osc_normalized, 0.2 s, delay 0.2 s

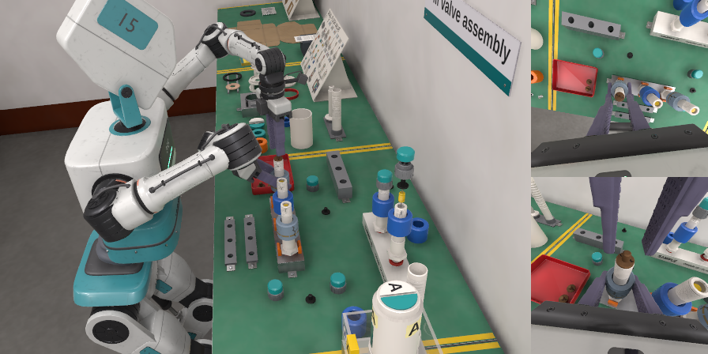R 437 113 126, 72 17 -67, 23 -97 0, 55. L 430 111 243, 0 0 -100, 36 -93 0, 33. Base. Camera 393 -1103 994, 0 82 -57, 99 -5 -8

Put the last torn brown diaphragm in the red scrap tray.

[0.000, 0.000, 0.000, 0.000, 0.000, 0.000, 0.28, -0.001, -0.002, -0.038, 0.000, 0.000, 0.000, 0.48, 0.000, 0.000, 0.000]
